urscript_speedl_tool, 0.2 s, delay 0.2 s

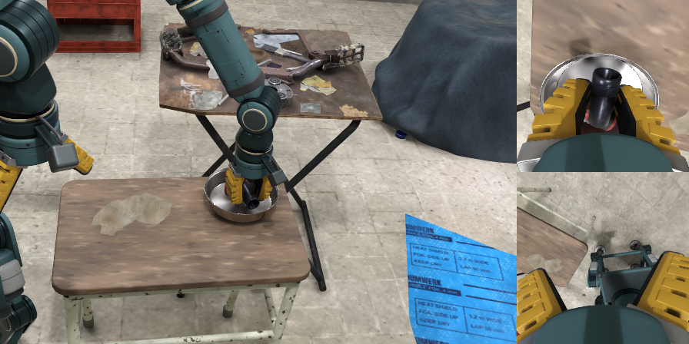R -209 491 561, 0 100 0, -63 0 -77, 87. L 65 776 932, -1 100 1, -93 0 -36, 26. Camera 1321, 7 61 79, 99 -11 0

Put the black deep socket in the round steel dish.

speedl(in_tool([0.000, 0.000, 0.000, 0.00, 0.00, 0.00]), a=5) # right
rq_move(1) # right
speedl(in_tool([0.000, 0.001, 0.035, -0.01, -0.01, 0.00]), a=5) # left
rq_move(137) # left
